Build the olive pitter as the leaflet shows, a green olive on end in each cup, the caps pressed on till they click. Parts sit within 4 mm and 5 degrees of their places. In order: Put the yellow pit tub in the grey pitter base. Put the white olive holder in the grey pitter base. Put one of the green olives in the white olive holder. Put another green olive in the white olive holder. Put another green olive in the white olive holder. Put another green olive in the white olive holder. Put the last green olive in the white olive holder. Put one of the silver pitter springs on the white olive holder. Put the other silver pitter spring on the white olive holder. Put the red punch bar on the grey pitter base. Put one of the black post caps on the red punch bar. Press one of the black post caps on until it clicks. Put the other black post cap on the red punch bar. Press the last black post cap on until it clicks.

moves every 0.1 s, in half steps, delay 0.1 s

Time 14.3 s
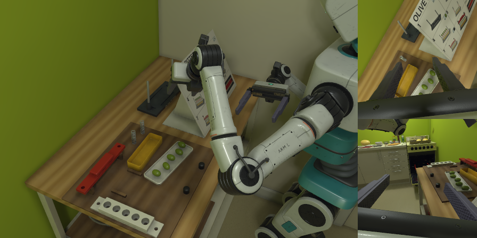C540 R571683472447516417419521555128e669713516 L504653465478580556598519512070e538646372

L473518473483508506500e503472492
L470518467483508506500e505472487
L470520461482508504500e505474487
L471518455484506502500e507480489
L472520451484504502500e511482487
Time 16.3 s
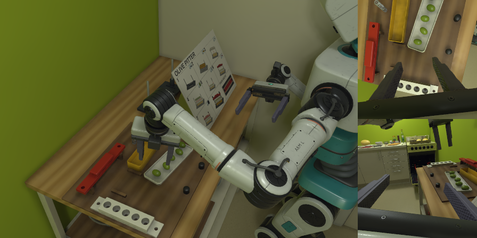C540 R571683472447516417419521555128e669713516 L485682415493597525598511486070e549638359

L506530477499504494500e506512497
L508528481501502494500e506514497
L508528485501502494500e506516497
L507526487501504494500e506512497
L507522489502504496500e506512497
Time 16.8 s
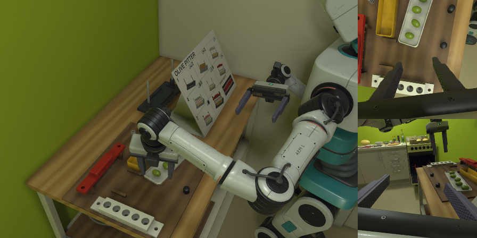C540 R571683472447516417419521555128e669713516 L487691409500597525599504483070e551642357

L507520493502502496500e502512500
L505516493502502496500
L504512496
L504510498500502498500
hold
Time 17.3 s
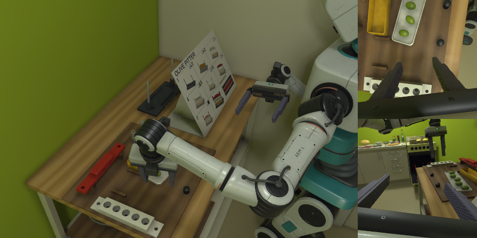C540 R571683472447516417419521555128e669713516 L488695407505596527598501481070e552645357

L500502500
L500502500
hold
hold
hold
B503500492
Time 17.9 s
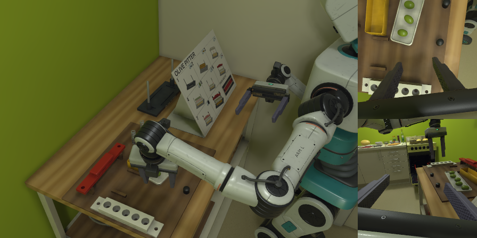C540 R571683472447516417419521555128e669713516 L489697407505596527598500480070e552645357

B509500476
L498500504 B516499458
B521499446
L499500504 B523499442
B521499446
